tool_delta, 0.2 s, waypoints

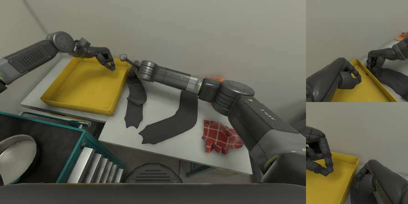R -125 498 509, -57 81 13, 17 -4 99, 0, tips 13 38 125, 17 50 125, 5 49 126, -13 47 122, -27 49 110. L -200 436 494, 37 92 -14, -42 4 -91, 0, tips 15 -43 124, 18 -52 126, 6 -45 63, -10 -43 56, -22 -42 51. Base. Head 0 55. Camera 532, 0 83 56, 100 0 0

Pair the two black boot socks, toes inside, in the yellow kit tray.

R500500500500500500501t504523491i502486494m500494497r500500500l500500500 L497522484492491518500t501486494i501515494m500501501r500500500l500500500 B500500500 E500500
